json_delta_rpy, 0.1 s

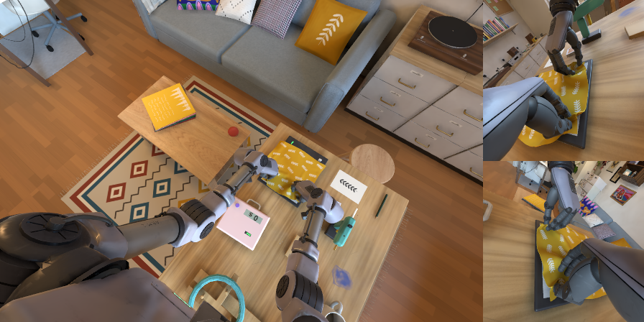R 507 -73 789, -1 5 -100, 58 81 3, 23, tips 16 29 124, 22 67 125, 5 68 125, -12 62 122, -32 64 110. L 504 79 790, -1 -5 -100, -56 83 -4, 0, tips 14 -35 125, 21 -49 125, 5 -47 126, -11 -47 122, -28 -48 109. Base. Camera 207 31 1699, 30 20 -93, 56 -83 0

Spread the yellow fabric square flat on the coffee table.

{"right": {"grip": 0.10, "thumb": {"thumb_x": 0.0, "thumb_y": 5.0, "thumb_z": -2.0}, "index": {"index_x": -1.0, "index_y": -2.4, "index_z": -1.0}, "middle": {"middle_x": 0.0, "middle_y": -1.2, "middle_z": -1.0}, "little": {"little_x": 0.2, "little_y": -0.9, "little_z": 0.0}}}
